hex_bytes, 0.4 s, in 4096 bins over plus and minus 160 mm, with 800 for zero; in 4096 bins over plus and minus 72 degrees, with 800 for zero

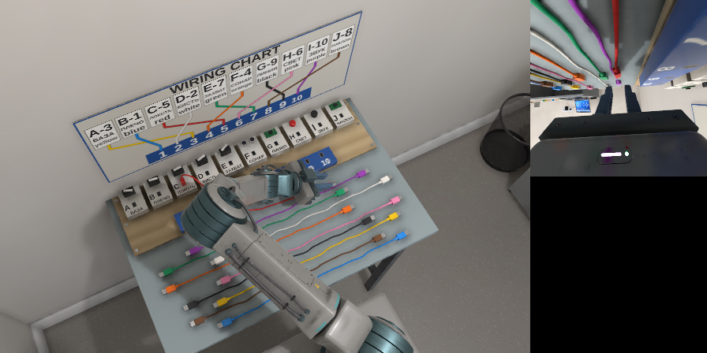R 177 1308 614, 76 57 32, -39 1 92, 22. Base. Camera 1358, 1 90 43, 100 -1 0

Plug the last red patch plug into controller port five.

8897F5883806800804CD6800800800
